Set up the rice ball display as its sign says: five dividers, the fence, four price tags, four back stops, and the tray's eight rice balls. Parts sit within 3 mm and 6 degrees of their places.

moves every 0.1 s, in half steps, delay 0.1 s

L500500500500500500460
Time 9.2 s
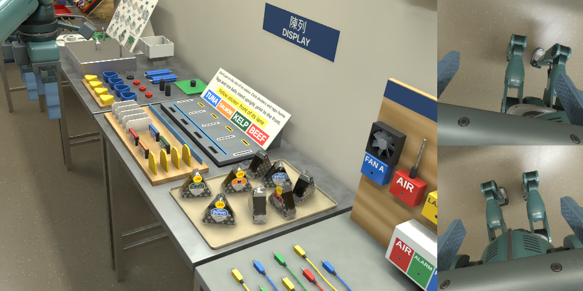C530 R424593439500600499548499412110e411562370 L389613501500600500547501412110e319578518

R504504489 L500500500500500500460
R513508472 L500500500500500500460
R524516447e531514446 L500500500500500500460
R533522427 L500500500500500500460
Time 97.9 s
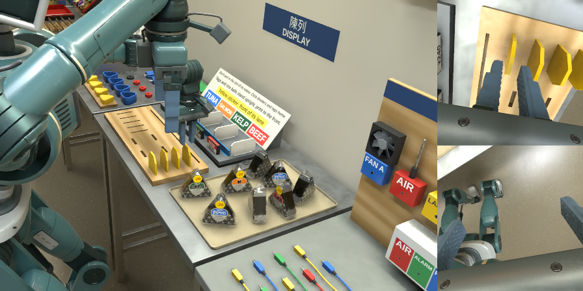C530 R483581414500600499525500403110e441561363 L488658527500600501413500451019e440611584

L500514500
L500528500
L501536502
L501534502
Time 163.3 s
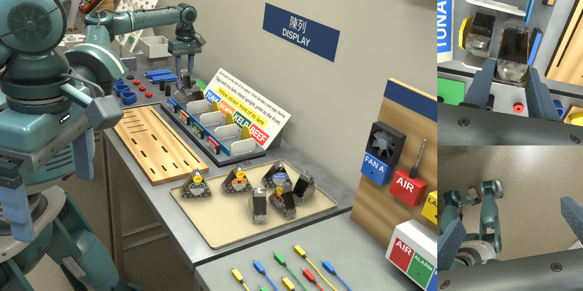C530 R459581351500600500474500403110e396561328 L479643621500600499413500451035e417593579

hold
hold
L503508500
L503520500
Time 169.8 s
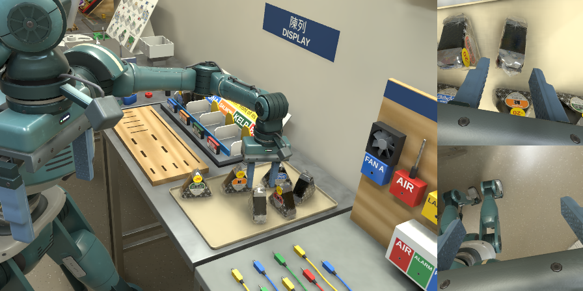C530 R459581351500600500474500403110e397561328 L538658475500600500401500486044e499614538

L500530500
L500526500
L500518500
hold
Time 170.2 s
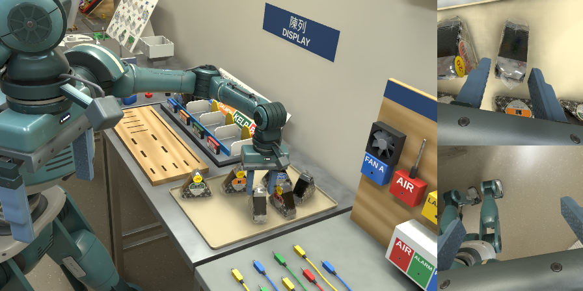C530 R459581351500600500474500403110e397561328 L538663475500600500401500486044e499616538

hold
L500500500500500500497
hold
L500500500500500500497
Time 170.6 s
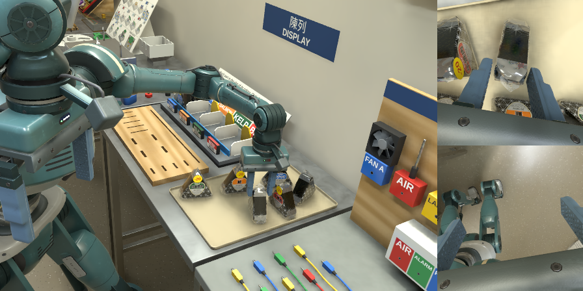C530 R459581351500600500474500403110e397561328 L538664475500600501401500486041e499616538

hold
L500500500500500500497
hold
L500500500500500500497
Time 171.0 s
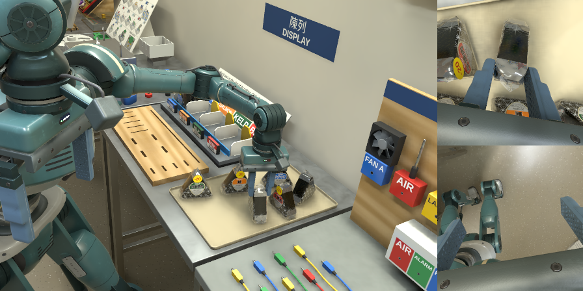C530 R459581351500600500474500403110e397561328 L538664475500600501401500486035e499616538

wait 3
L501476502
L501450504500498500500
L496418514500490500500e500460510
L491400528500478500500
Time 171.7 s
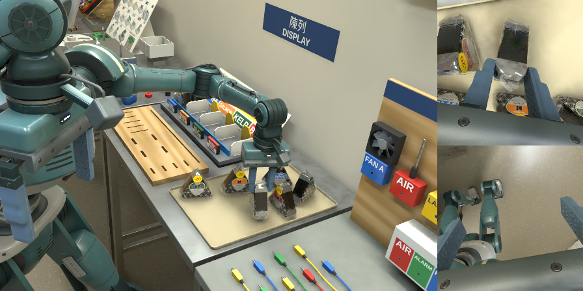C530 R459581351500600500474500403110e397561328 L538657476500600501401500485035e499612539

L488394548500462500500e483450537
L482404566500448500500e475448549
L476422579500438500500
L475440584500434500500
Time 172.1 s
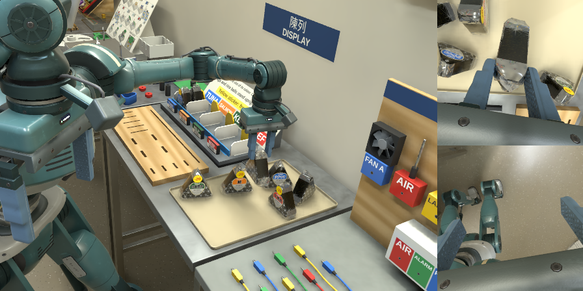C530 R459581351500600500474500403110e396561328 L534636487500600500410500455035e494602548

L477458586500432500500
L477464586500432500500
L475474587500432503500
L475480587501432502500
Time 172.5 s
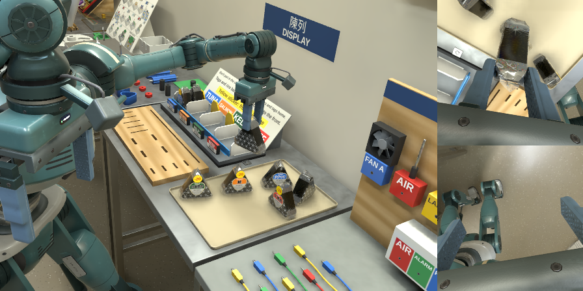C530 R459581351500600500474500403110e396561328 L529627505500600500443500418035e484600560

L477486586500432500500
L477488586500432500500
L475492587500432500500
L477496586500432500500
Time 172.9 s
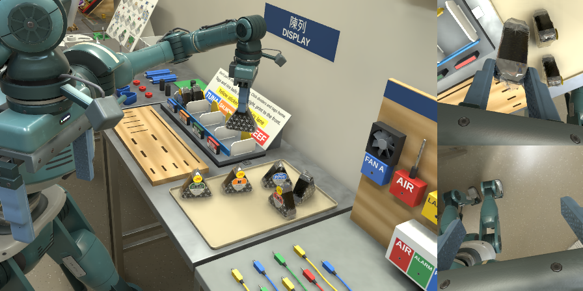C530 R459581351500600500474500403110e396561328 L524624524500600500490500401035e471601570

L477498586500432500500
L477502586501432502500
L475504587501432502500
L475506587500432500500
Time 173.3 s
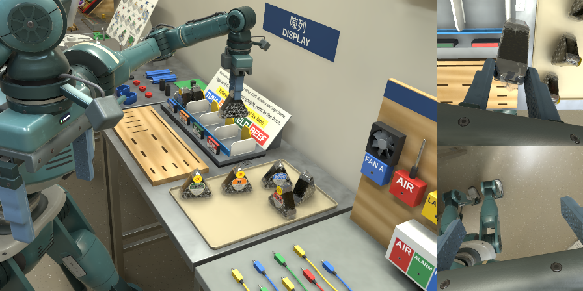C530 R459581351500600500474500403110e396561328 L519624542500600500539500408035e458601576

L475508587500432500500e443506518
L477510586500434500500e451506516
L477512586500434500500e450504512
L477514586502432499500e455502511
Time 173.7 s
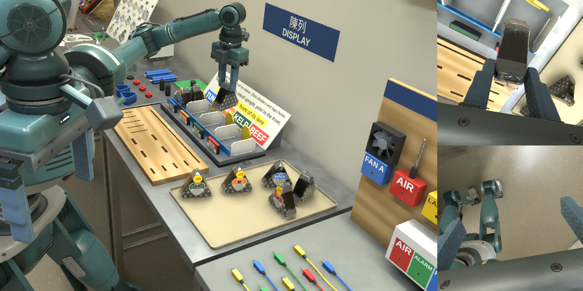C530 R459581351500600500474500404110e397561328 L514626560500600499579500438035e447602579

L475518587501432502500
L475518587500432500500
L475520587500432500500
L475522587500432500500
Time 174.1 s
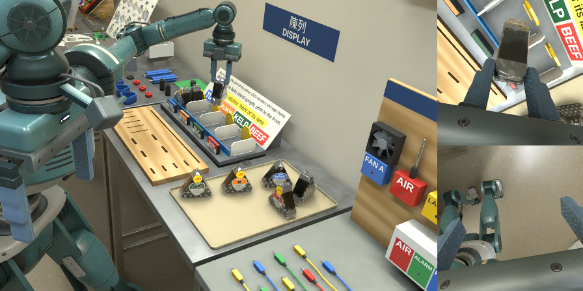C530 R459581351500600500474500403110e397561328 L509630579500600499599500484035e438602581

L477526586500434500500
L477530583501436502500
L481532572503444500500
L484532557502454499500e488506502
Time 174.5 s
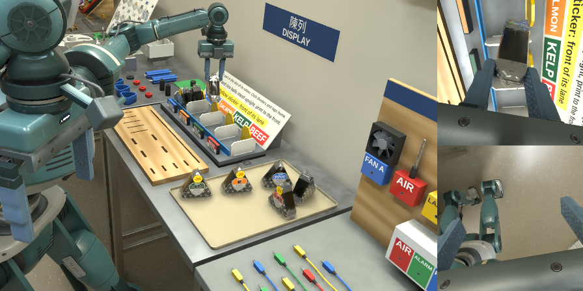C530 R459581351500600500474500403110e396561328 L504636597500600499595501532035e433601581

L489530537500470500500
L495526519500486500500
L499516506
L498506501
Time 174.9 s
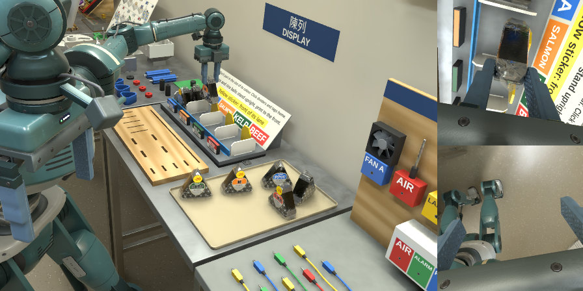C530 R459581351500600500474500403110e397561328 L502643604500600499587501550035e432602581

L499500498500500500500
hold
hold
L501508502
